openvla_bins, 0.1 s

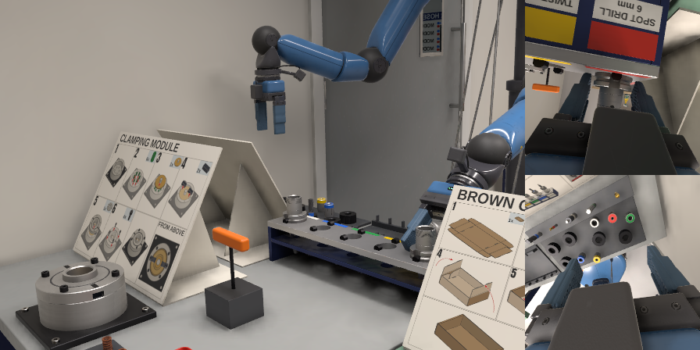R 21 -126 1498, 5 98 21, -43 -17 89, 94. L 269 116 932, -61 69 -39, 63 13 -76, 59. Base. Camera 427, -5 -98 -21

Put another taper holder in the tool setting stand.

128 128 128 128 128 128 255 132 122 130 128 129 127 159 128 128 128
